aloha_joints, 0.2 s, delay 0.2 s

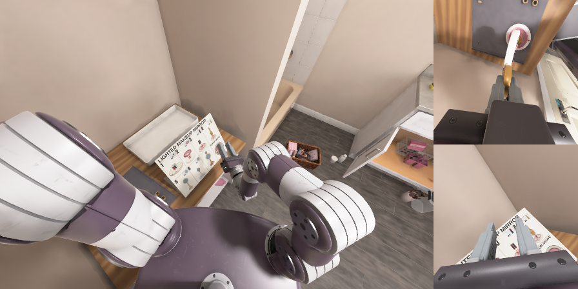R joints -30 16 85 81 -1 -98 -157, 439 32 330, 86 51 9, 50 -77 -39, 36. L joints 67 -18 16 133 -14 40 -80, 124 430 435, -8 21 -97, -39 -91 -16, 11. Torso joints 891. Base. Camera 13 11 937, 58 7 -81, 13 -99 0
[1.171, -0.309, 0.285, 2.314, -0.242, 0.699, -1.388, 0.11, -0.519, 0.278, 1.492, 1.413, -0.013, -1.705, -2.737, 0.38, 0.891, 0.000, 0.000, 0.000]

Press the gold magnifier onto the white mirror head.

[1.199, -0.290, 0.292, 2.306, -0.225, 0.677, -1.425, 0.00, -0.520, 0.276, 1.491, 1.415, -0.012, -1.704, -2.737, 0.38, 0.891, 0.000, 0.000, 0.000]
